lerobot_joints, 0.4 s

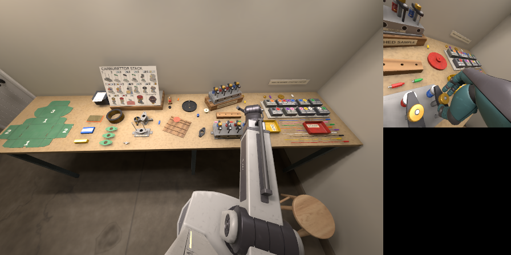R joints -5 86 36 -24 -59 43, 662 5 975, -2 0 -100, 86 -51 -2, 28, tips 15 26 122, 24 69 123, 6 69 123, -8 29 72, -18 31 64. Torso joints 709. Base. Camera 22 196 1679, 54 19 -82, 34 -94 0
{"j1.pos": -5.2, "j2.pos": 86.4, "j3.pos": 36.1, "j4.pos": -24.0, "j5.pos": -58.6, "j6.pos": 43.3, "grip.pos": 30, "thumb_x.pos": 14.6, "thumb_y.pos": 25.7, "thumb_z.pos": 122.1, "index_x.pos": 24.1, "index_y.pos": 68.9, "index_z.pos": 123.0, "middle_x.pos": 6.2, "middle_y.pos": 68.6, "middle_z.pos": 122.6, "ring_x.pos": -7.7, "ring_y.pos": 29.4, "ring_z.pos": 71.5, "little_x.pos": -17.8, "little_y.pos": 30.8, "little_z.pos": 64.2, "t1.pos": 709.3, "forward.pos": 0.0, "left.pos": 0.0, "turn_left.pos": 0.0}

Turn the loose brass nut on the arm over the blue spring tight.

{"j1.pos": 5.1, "j2.pos": 86.4, "j3.pos": 35.1, "j4.pos": 17.1, "j5.pos": -53.1, "j6.pos": -27.7, "grip.pos": 30, "thumb_x.pos": 14.7, "thumb_y.pos": 25.6, "thumb_z.pos": 122.1, "index_x.pos": 24.0, "index_y.pos": 69.6, "index_z.pos": 122.7, "middle_x.pos": 6.4, "middle_y.pos": 68.7, "middle_z.pos": 122.6, "ring_x.pos": -8.5, "ring_y.pos": 31.1, "ring_z.pos": 77.0, "little_x.pos": -17.7, "little_y.pos": 31.0, "little_z.pos": 69.1, "t1.pos": 709.3, "forward.pos": 0.0, "left.pos": 0.1, "turn_left.pos": 0.0}
